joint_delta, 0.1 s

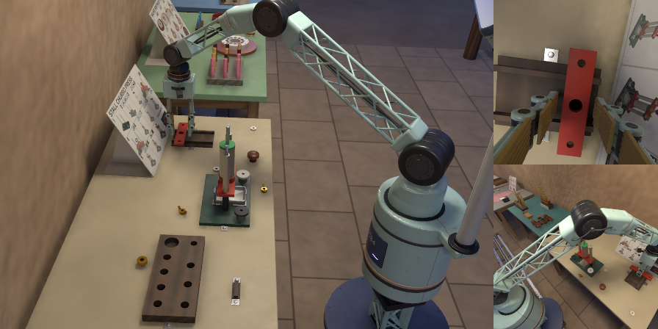R joints 47 56 69 0 55 -121, 698 -709 46, 0 0 -100, 96 -27 0, 58. Torso joints 26. Base. Camera 932 1166 1185, -22 -79 -57, -97 24 4

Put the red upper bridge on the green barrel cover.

R500500500500500500460 B500500500
